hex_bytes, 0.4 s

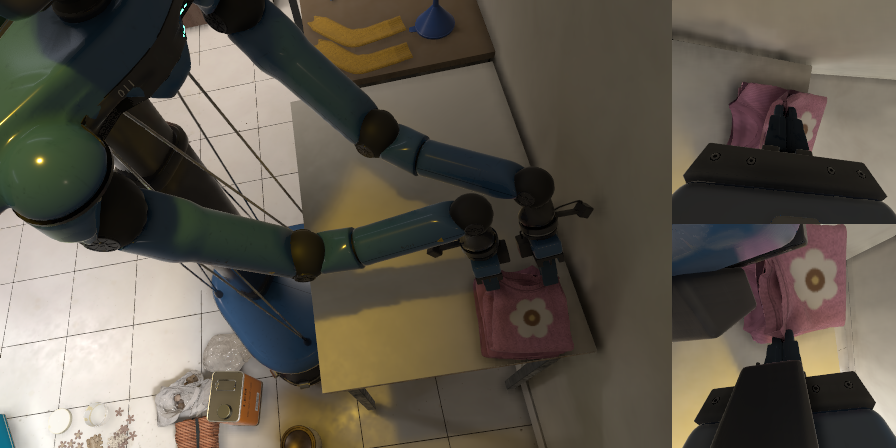R 179 1000 322, 25 93 -26, 4 -28 -96, 5. L 293 1001 328, 24 84 -49, 3 -51 -86, 5. Base. Camera 1108, -13 89 43, 99 14 0

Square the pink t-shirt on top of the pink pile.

7FF7778857CB7CD81FFFF80677185F7C07BE800FFF800800800
